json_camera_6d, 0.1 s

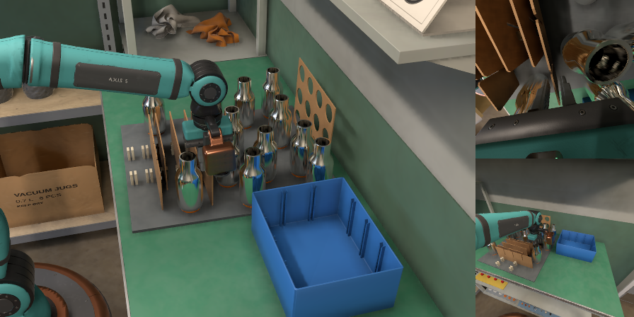R -71 14 1384, 0 81 59, 97 -14 20, 20. Base. Camera 937, 0 -81 -59
{"arm": {"position": [-0.071, 0.014, 1.384], "rotation": [-0.245, -0.575, 0.781, 0.969, -0.145, 0.198], "gripper": 0.020}, "base": [0.000, 0.000, 0.000]}

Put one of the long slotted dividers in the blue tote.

{"arm": {"position": [-0.071, 0.014, 1.384], "rotation": [-0.245, -0.575, 0.781, 0.969, -0.145, 0.198], "gripper": 0.000}, "base": [0.000, 0.000, 0.000]}
